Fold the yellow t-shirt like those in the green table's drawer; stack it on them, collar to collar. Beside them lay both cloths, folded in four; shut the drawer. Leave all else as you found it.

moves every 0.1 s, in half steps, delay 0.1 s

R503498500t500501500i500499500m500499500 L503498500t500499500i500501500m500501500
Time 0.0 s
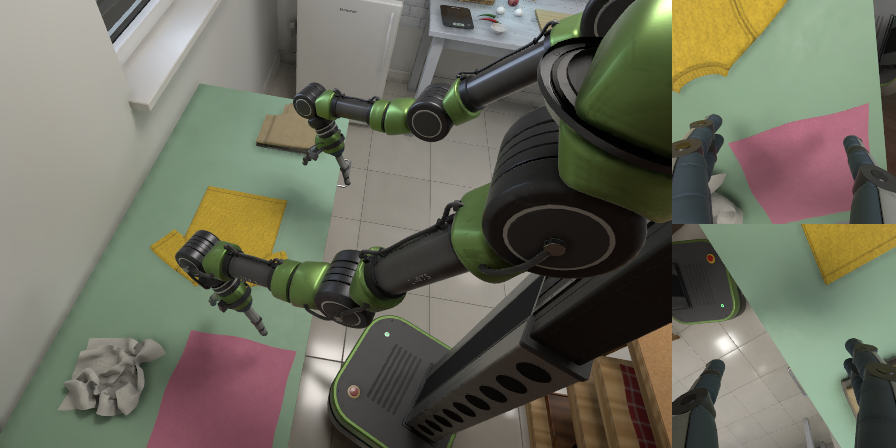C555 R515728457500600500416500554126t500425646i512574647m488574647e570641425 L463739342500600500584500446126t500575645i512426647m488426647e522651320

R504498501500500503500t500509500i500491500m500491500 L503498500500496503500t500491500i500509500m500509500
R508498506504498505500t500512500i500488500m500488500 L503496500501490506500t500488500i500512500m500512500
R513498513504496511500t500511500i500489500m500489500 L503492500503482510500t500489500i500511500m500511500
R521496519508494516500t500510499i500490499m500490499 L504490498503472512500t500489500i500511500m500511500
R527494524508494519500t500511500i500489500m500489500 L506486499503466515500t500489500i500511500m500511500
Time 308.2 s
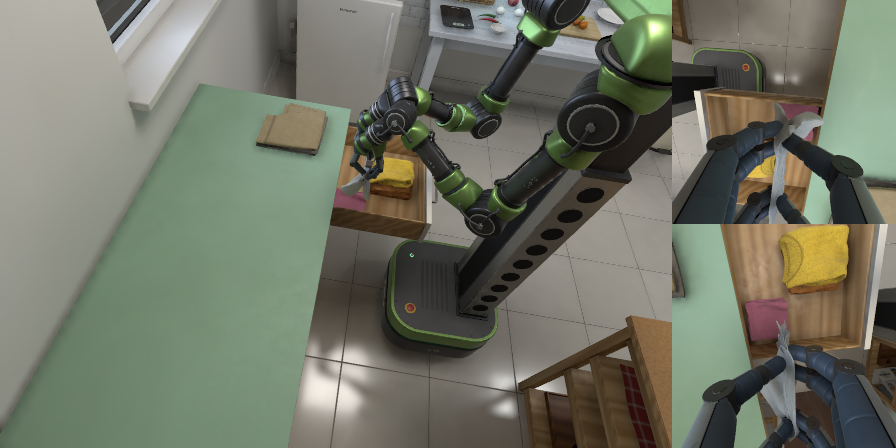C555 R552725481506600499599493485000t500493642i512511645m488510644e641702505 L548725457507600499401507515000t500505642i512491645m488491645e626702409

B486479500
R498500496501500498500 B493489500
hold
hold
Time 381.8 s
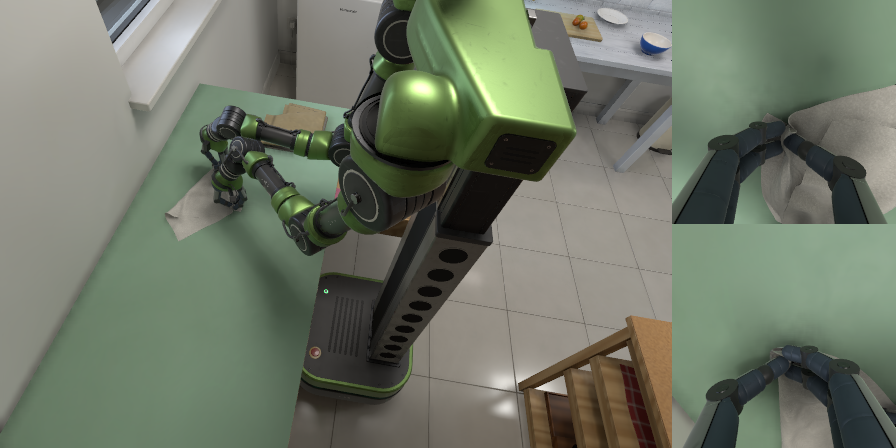C555 R423756482491600504591509459000t500496641i512507644m488507644e529701456 L442760443502600500404502473000t500508642i512493644m488493644e507693378

R500460493 L494456485500508503500t500487494
R500448490498502496500 L491438478499510502500i500511495m500510496
R501438488 L489430474498512503500t500487494
R500436487498502496500 L486426472499512502500
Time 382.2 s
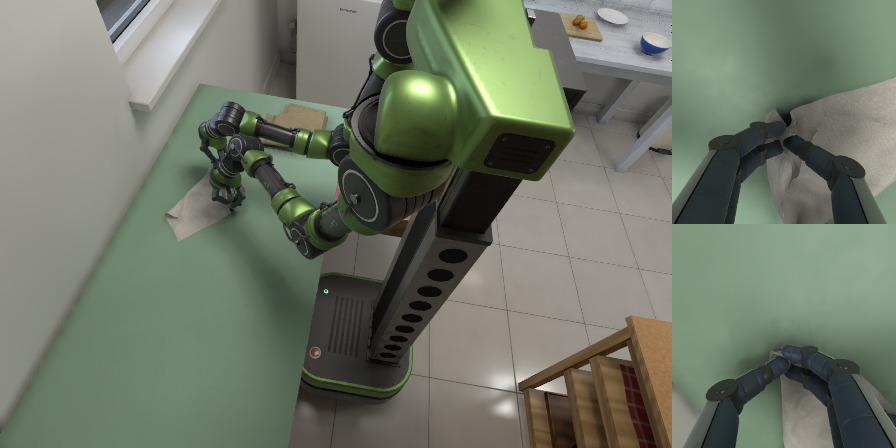C555 R423750481493600503590508458000t500496641i512507644m488507644e528701456 L440754441501600500403501477000t500507642i512493644m488494644e508695375

R499438484 L483428469500512503500t500486493m500511495
R499440482498502496500 L481432465500510503500i500512495
R500442477 L480436460499510502500
R498440473 L479440456499508502500
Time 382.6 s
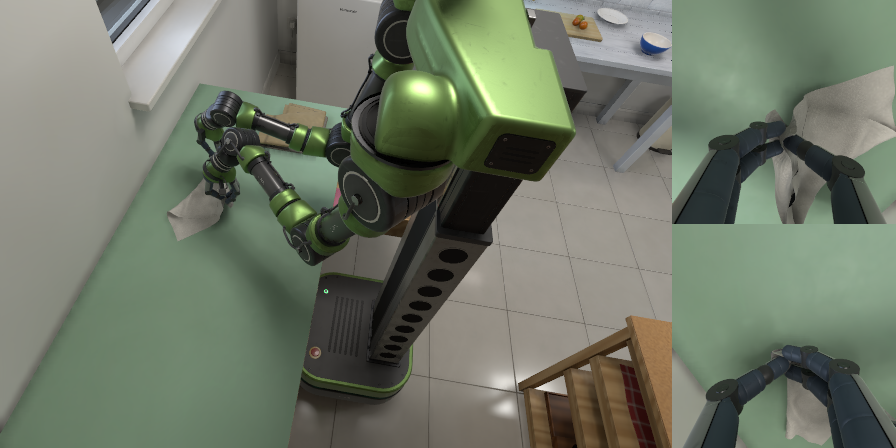C555 R423740479494600502590506457000t500496641i512507644m488507644e526700456 L438743436499600500401500483000t500507642i512493645m488494645e509696372

R496442469500500497500 L477442452500508500500
R496444466 L475444451500508500500
R497444465498502496500 L475444448500508500500
R497446465 L473444446500508500500
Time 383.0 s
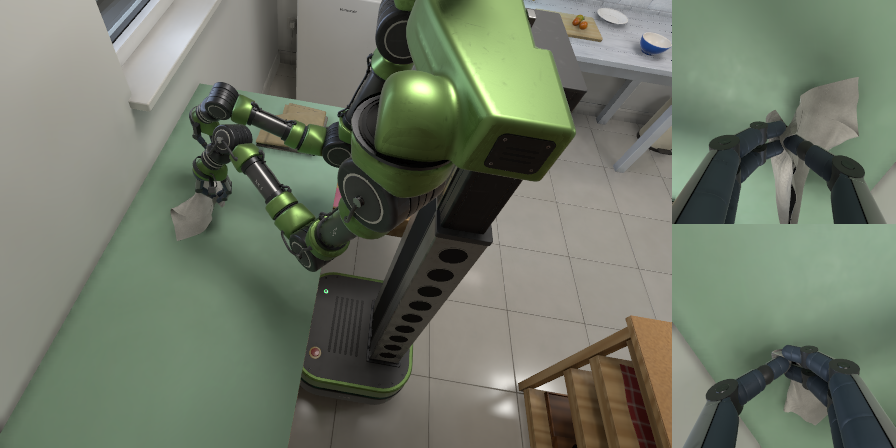C555 R422731474496600502590505457000t500496641i512507644m488507644e523700456 L434733429499600500401499487000t500507642i512493645m488494645e508697369

R495444464 L473446446500508500500
R496446462500500497500 L473446446500506500500
R496446462500500497500 L473446446500506500500
R496446462498500496500 L474446445500506500500
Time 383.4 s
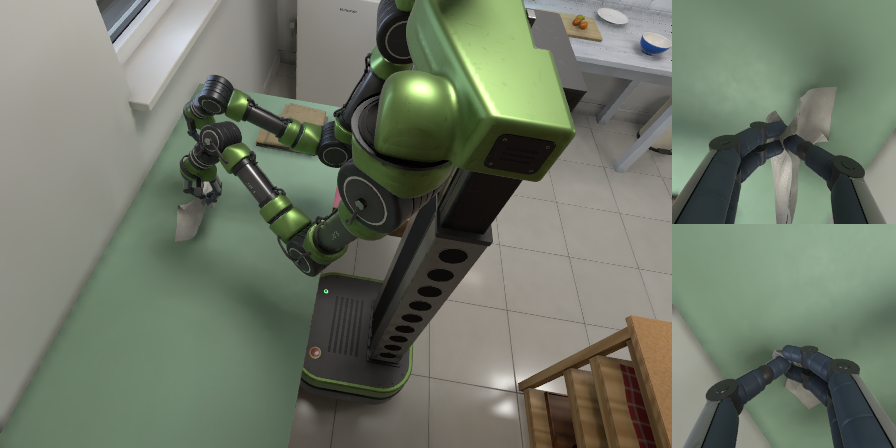C555 R421723469497600501590503456000t500496641i512507644m488506644e519699455 L429725421500600500400500492000t500507642i512493645m488494644e507697366

R496446462 L473446446500508500500
R496446462 L474446445497508500500
R498446460498502499500 L473444446
R500448460 L473444446499506502500
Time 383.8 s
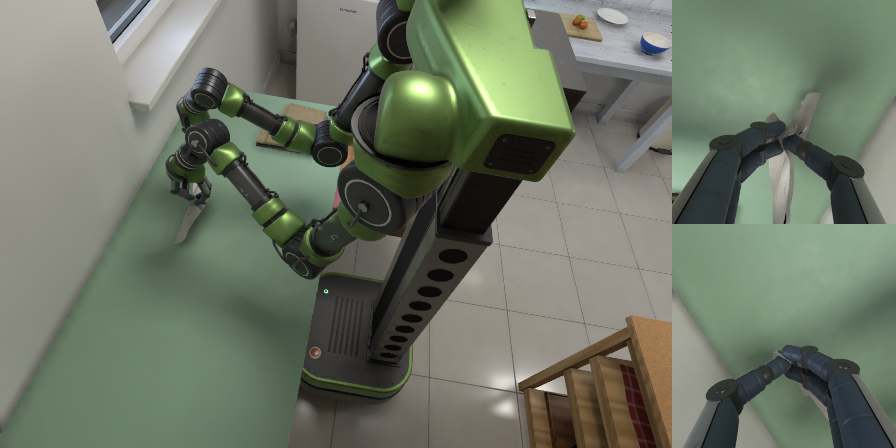C555 R420714463499600500590501456000t500496641i512507644m488506644e514697453 L425717412500600500400500495000t500506642i512494645m488494644e504697365

R500448460 L473444446500506500500
R500450460 L475446448500506500500
R500450460 L475446448500506500500
R502450458 L475446448500506500500
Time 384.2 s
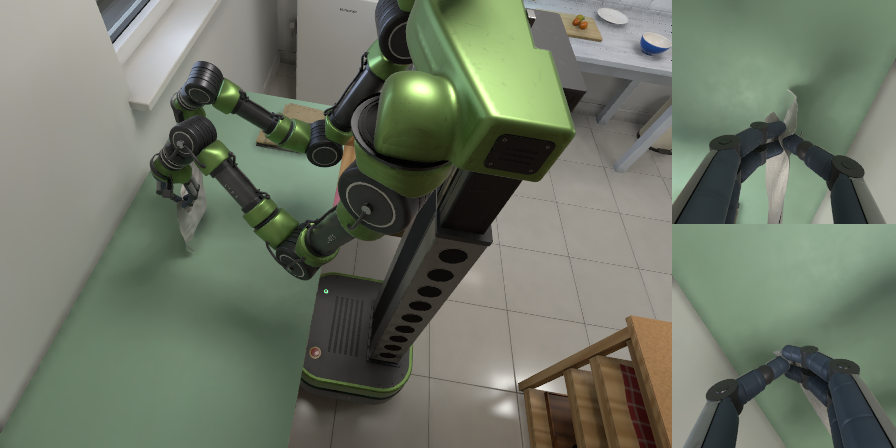C555 R420707457499600500589501455000t500496641i512507644m488506644e510695451 L420708404499600500400499499000t500506642i512494645m488494644e500695364

R504450458 L475444448500506500500
R504450458 L476446446
R504454462 L478448450500504500500
R504460465i500489495 L480454454500504500500
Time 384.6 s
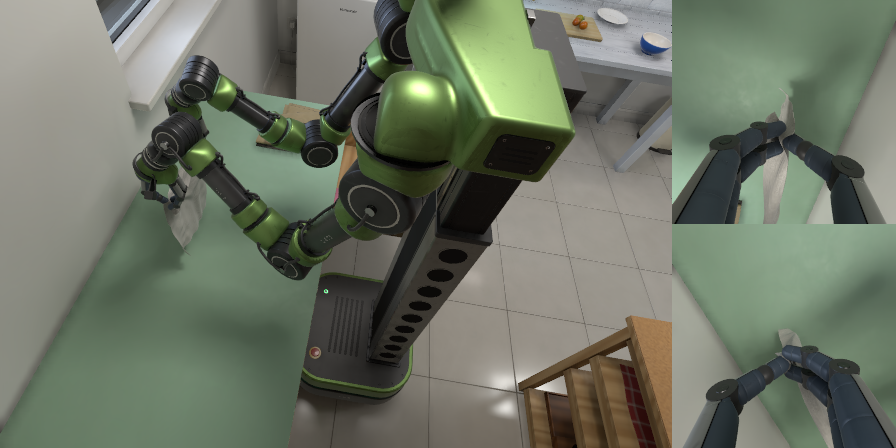C555 R420699450499600500589501455000t500496641i512507644m488506644e506693448 L416699396500600500400500502000t500506642i512494645m488494644e495694363

R504468472 L484464465
R502474481501500498500 L488472473
R503484490 L493482482499502502500
hold
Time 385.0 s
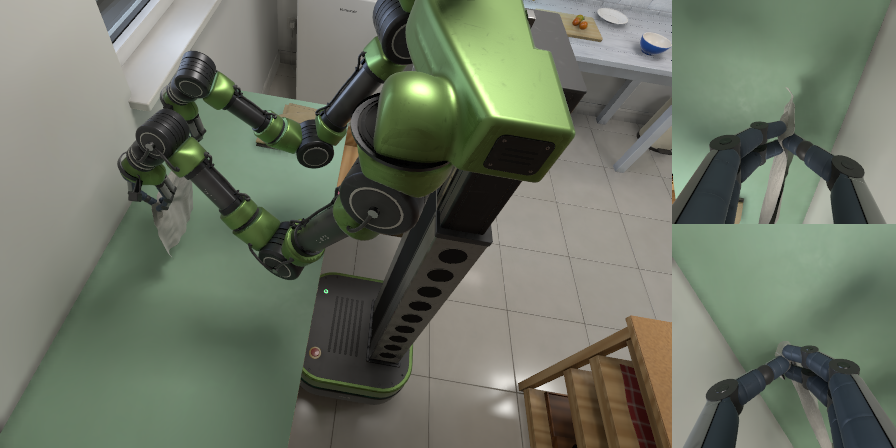C555 R420694445499600500589501455000t500496641i512507645m488506644e503692446 L413694391500600500400500503000t500506642i512494645m488494645e492692362

hold
hold
hold
hold
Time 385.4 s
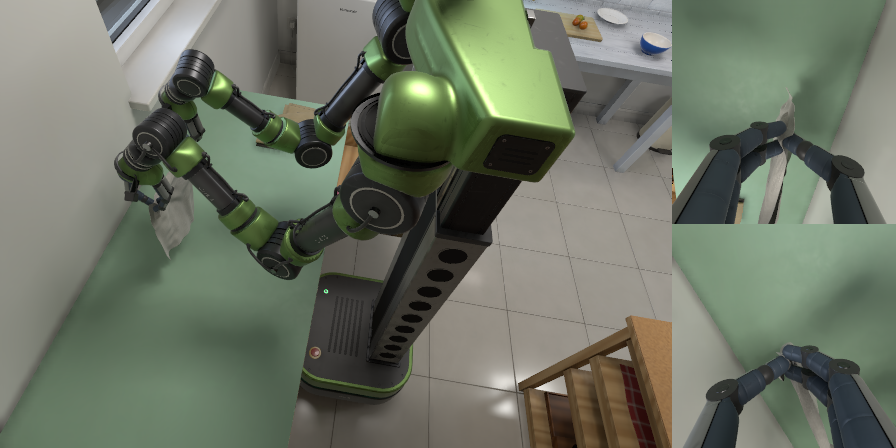C555 R420693444499600500589501455000t500497641i512507645m488506644e503692446 L412693390499600500400499504000t500506642i512494645m488494645e491692362

hold
hold
hold
hold
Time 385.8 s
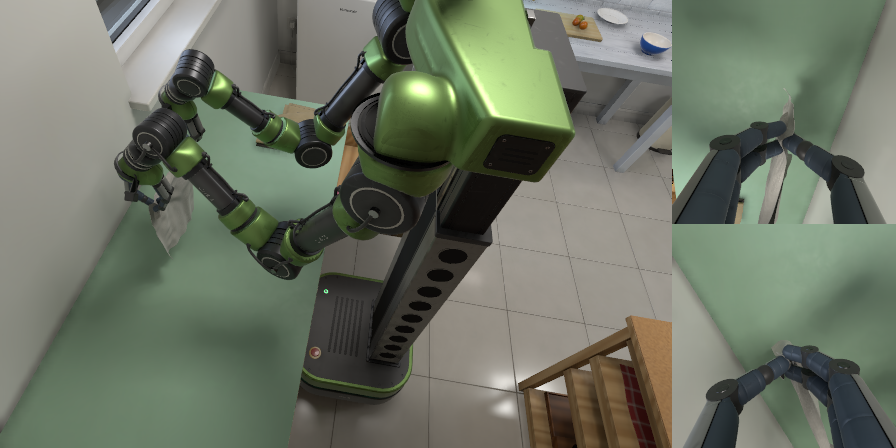C555 R420693444499600500589501455000t500497641i512507645m488506644e503692446 L412693390499600500400499504000t500506642i512494645m488494645e491692362

hold
hold
hold
hold
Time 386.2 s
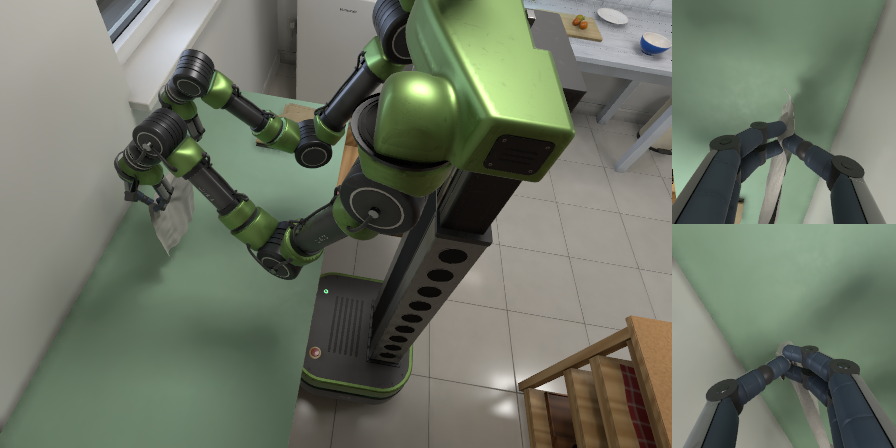C555 R420693444499600500589501455000t500497641i512507645m488506644e503692446 L412693390499600500400499504000t500506642i512494645m488494645e491692362

hold
hold
hold
hold
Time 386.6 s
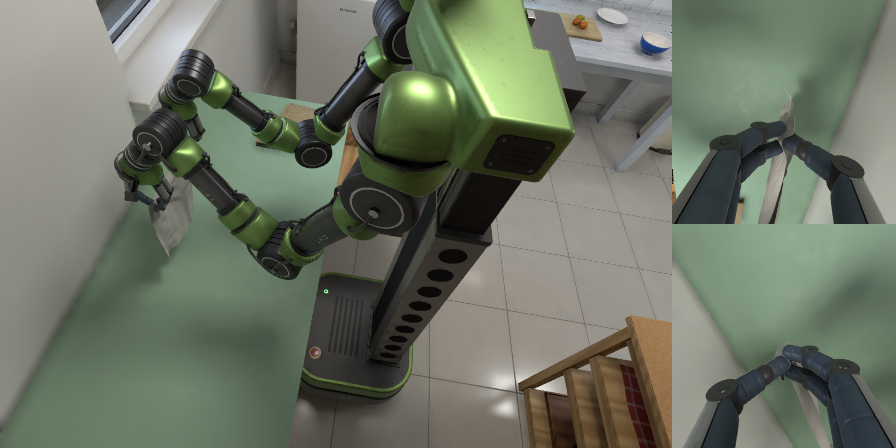C555 R420693444499600500589501455000t500497641i512507645m488506644e503692446 L412693390499600500400499504000t500506642i512494645m488494645e491692362

hold
hold
hold
hold
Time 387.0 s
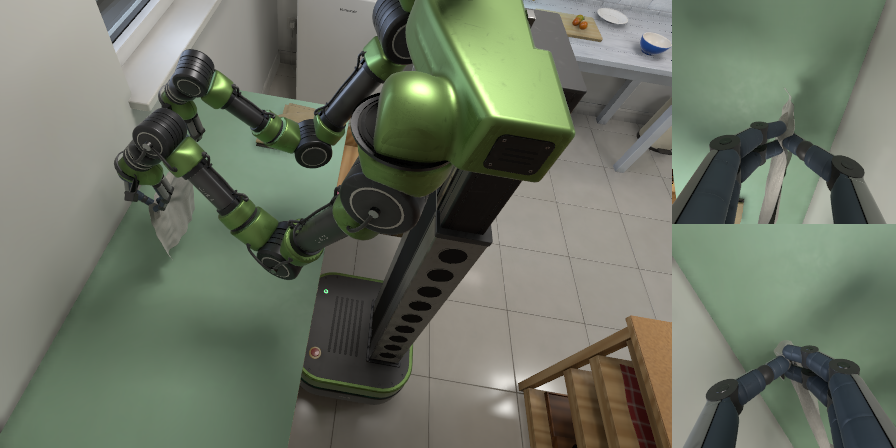C555 R420693444499600500589501455000t500497641i512507645m488506644e503692446 L412693390499600500400499504000t500506642i512494645m488494645e491692362

hold
hold
hold
hold
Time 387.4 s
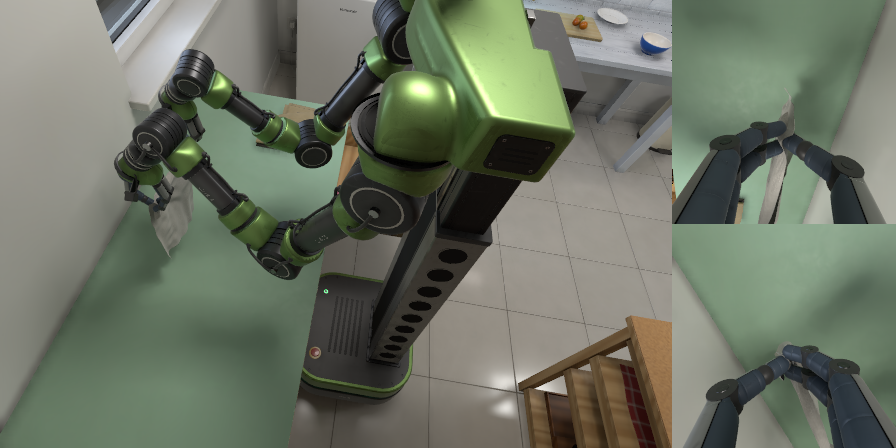C555 R420693444499600500589501455000t500497641i512507645m488506644e503692446 L412693390499600500400499504000t500506642i512494645m488494645e491692362

hold
hold
R502506507 L500504500
R501510508500504500500 L498510503
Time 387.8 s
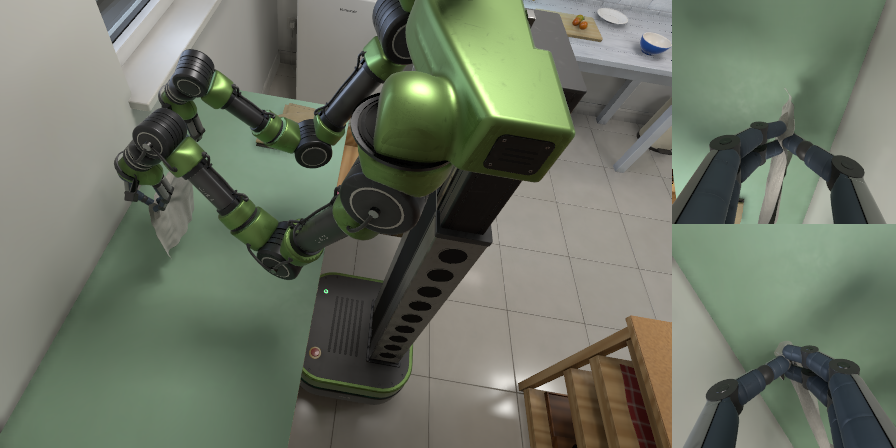C555 R420693444499600500589501455000t500497641i512507645m488506644e503692446 L412693390499600500400499504000t500506642i512494645m488494645e491692362

R497518510500508500500 L496518505500498500500
R496524512500512500500 L495522506
R493528512502516501500 L495526506
R493528512502520501500 L495526506500498500500
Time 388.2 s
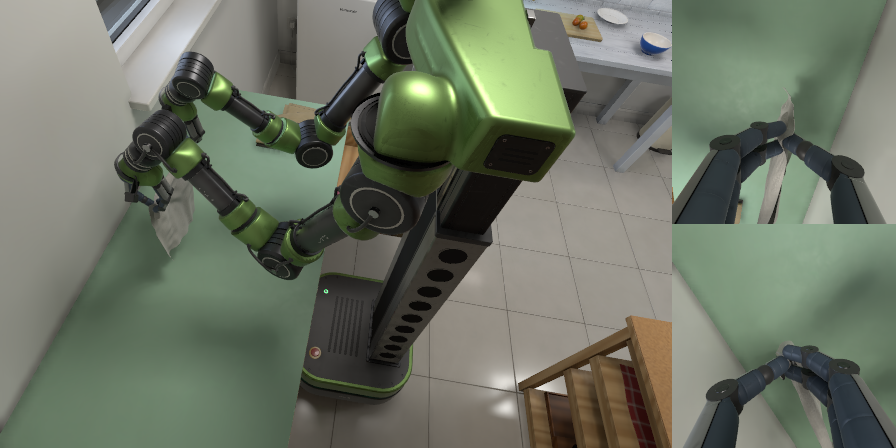C555 R419696445499600499587500451000t500497641i512507645m488506644e504692447 L412696391499600500400499504000t500506642i512494645m488494645e492693362

R494528511500524500500 L494526505500496500500
R497528508500528500500 L495526504
R497526500500530500500 L495524496
R498524493501532498500 L497522490500496500500
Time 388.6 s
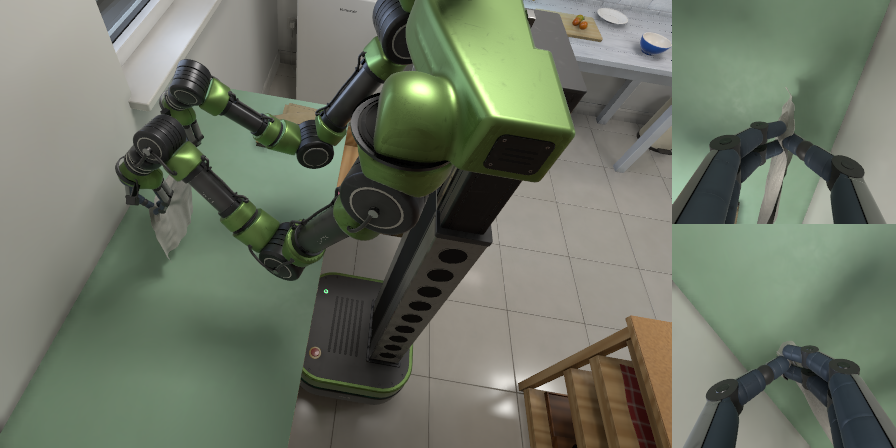C555 R418700446499600499580500440000t500497641i512507645m488506644e504692446 L410700392500600500400500503000t500506642i512494645m488494645e493693362

R498522486501532498500 L499520482
R499520479501532498500 L500518477500496500500
R498518476502532501500 L499518474500496500500
R498518476502530501500 L498516473500496500500
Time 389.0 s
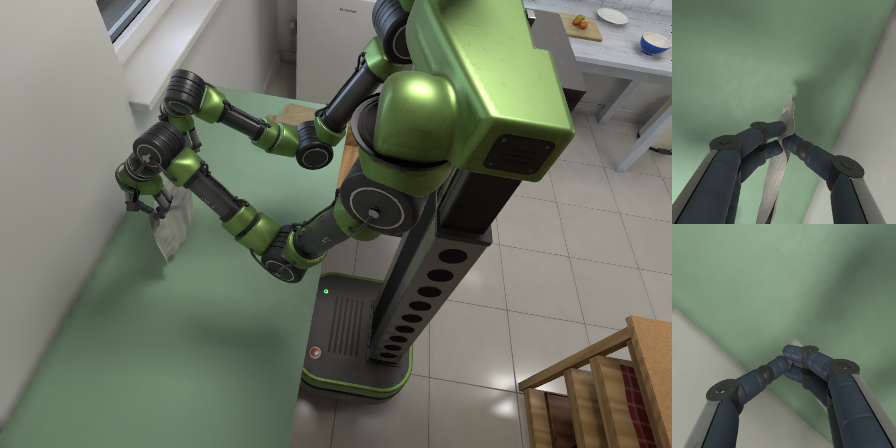C555 R418703444500600500569500427000t500497641i512507645m488506644e503691444 L410703389500600500400500501000t500506642i512494645m488494645e494694360

R499516474502528501500 L501514473500496500500
R501514476500526500500 L501512473500496500500
R504510475500522500500 L502508474499496502500
R504508475500520500500 L505506474499496502500
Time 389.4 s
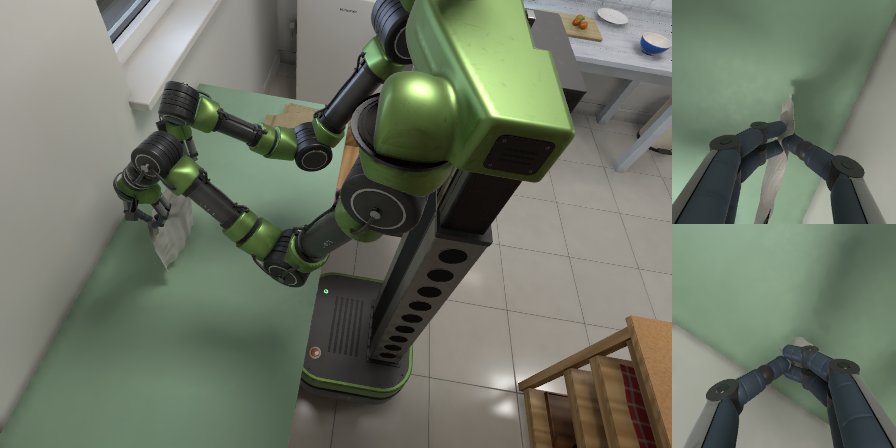C555 R417706440499600500557501418000t500497641i512507645m488506644e502691442 L409705385500600500400500499000t500506642i512494645m488494645e496695358

R507506475500514500500 L506506472
R507506475500510500500 L509504472500496500500
R508506473500506500500 L509504472
R509504475 L509502472
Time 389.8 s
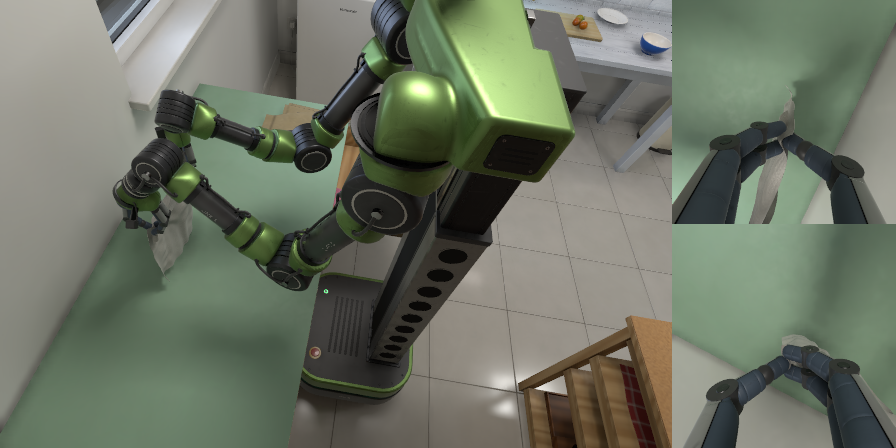C555 R418707435499600500550500414000t500497641i512507645m488506644e502690440 L410706381499600500400499497000t500506642i512494645m488494645e497696356

R509504475 L508502473500498500500
R510502477 L508502476
R509502482 L507502480500498500500
R507502488 L507500485500498500500
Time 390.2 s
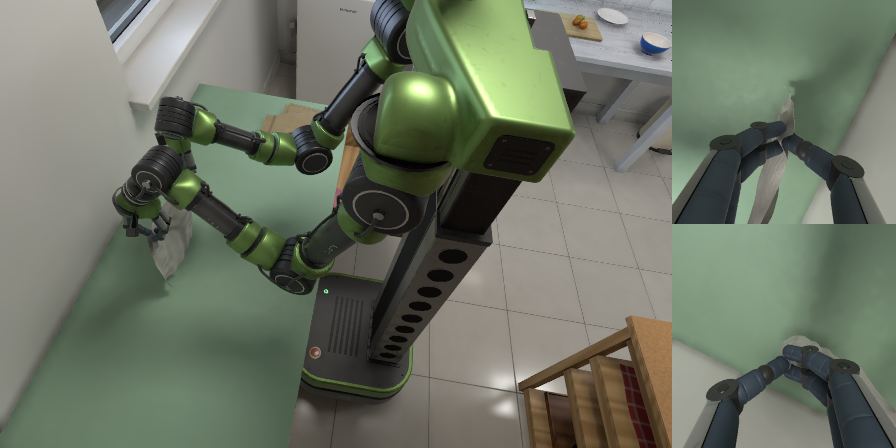C555 R419708431499600500549501413000t500497641i512507645m488506644e502690438 L411707377500600500400500496000t500506642i512494645m488494645e499697354

hold
hold
R503500500
hold
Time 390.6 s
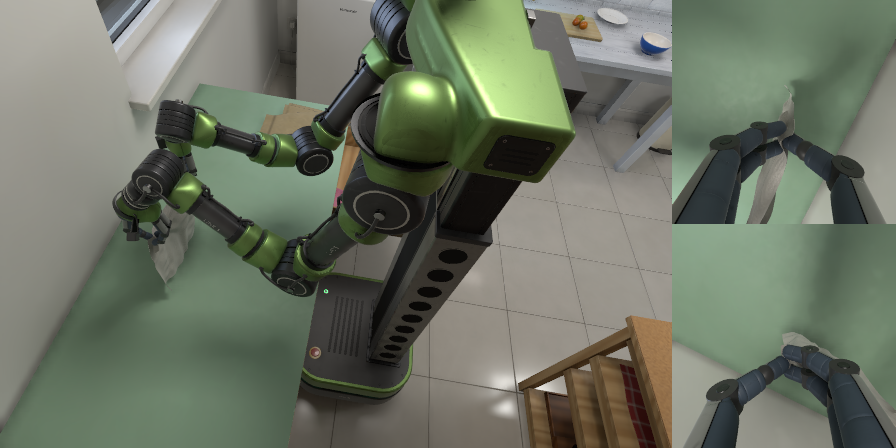C555 R419708430499600500549501413000t500497641i512507645m488506644e502690438 L412707375500600500400500495000t500506642i512494645m488494645e499697354

hold
hold
hold
hold
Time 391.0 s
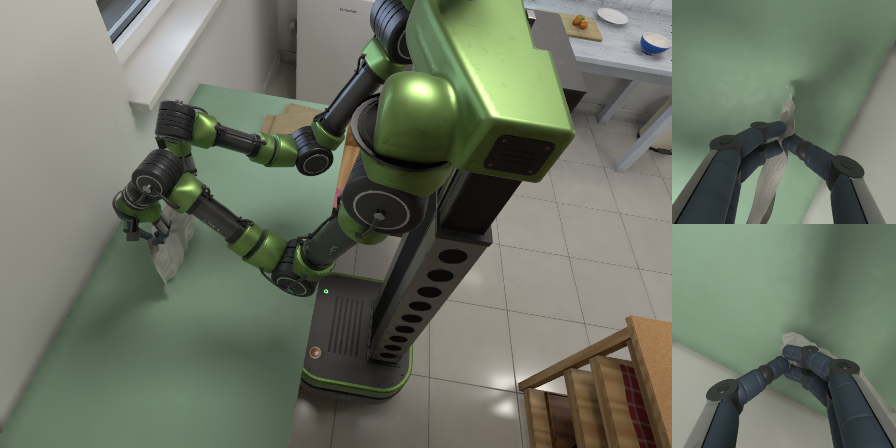C555 R419708430499600500549500413000t500497641i512507645m488506644e502690438 L412707375500600500400500495000t500506642i512494645m488494645e499697354

hold
hold
hold
hold
